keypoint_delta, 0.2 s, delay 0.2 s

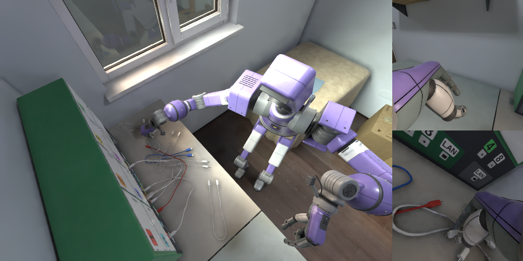R -362 988 611, -4 98 19, -98 -1 -17, 0, tips 6 37 123, 17 54 126, 7 45 62, -10 43 56. L 238 704 46, -60 79 -9, 9 19 98, 13, tips 15 -27 124, 15 -67 125, 6 -44 74, -10 -40 66. Base. Camera 1006, -6 84 54, 100 7 0

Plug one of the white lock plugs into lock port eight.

R499503499503500502502500503t513534485i506468482m500500500r500500500 L500500500500501504500499495t500501500i500500500m500500500r500500501 B500500500
